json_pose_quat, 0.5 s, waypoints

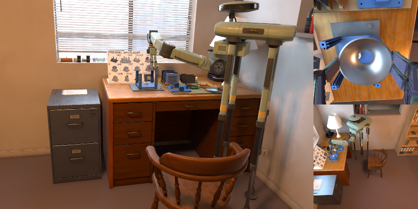R 750 -62 193, -2 0 -100, -62 79 1, 96. Base. Camera -252 1900 576, 41 -86 -31, -89 -45 5
{"arm": {"position": [0.750, -0.062, 0.193], "rotation": [0.010, 0.325, -0.946, -0.003], "gripper": 0.096}, "base": [0.000, 0.000, 0.000]}

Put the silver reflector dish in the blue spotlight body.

{"arm": {"position": [0.801, -0.063, 0.109], "rotation": [0.000, 0.357, -0.934, 0.002], "gripper": 0.087}}
